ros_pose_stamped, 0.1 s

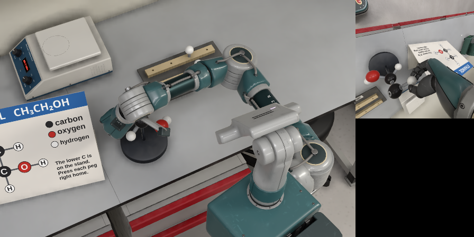R 524 71 224, 59 -49 -64, 0 80 -60, 21, tips 16 29 124, 24 66 125, 6 64 125, -10 43 56, -22 42 51. Camera -275 477 1528, 45 -33 -83, -61 -79 -1
pose: {position: {x: 0.5241, y: 0.0707, z: 0.2237}, orientation: {x: -0.098, y: 0.901, z: -0.302, w: 0.295}}
gripper: {position: 0.0211}
thumb: {thumb_x: 0.0156, thumb_y: 0.0287, thumb_z: 0.1243}
index: {index_x: 0.0239, index_y: 0.0659, index_z: 0.1252}
middle: {middle_x: 0.0058, middle_y: 0.0637, middle_z: 0.1252}
ring: {ring_x: -0.0097, ring_y: 0.0434, ring_z: 0.0559}
little: {little_x: -0.0219, little_y: 0.0418, little_z: 0.0511}

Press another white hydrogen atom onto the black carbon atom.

pose: {position: {x: 0.5258, y: 0.0634, z: 0.2214}, orientation: {x: -0.098, y: 0.901, z: -0.302, w: 0.295}}
gripper: {position: 0.0063}
thumb: {thumb_x: 0.0176, thumb_y: 0.0518, thumb_z: 0.1163}
index: {index_x: 0.0218, index_y: 0.0541, index_z: 0.1223}
middle: {middle_x: 0.0058, middle_y: 0.0527, middle_z: 0.1202}
ring: {ring_x: -0.0098, ring_y: 0.0436, ring_z: 0.0554}
little: {little_x: -0.0216, little_y: 0.0418, little_z: 0.0510}
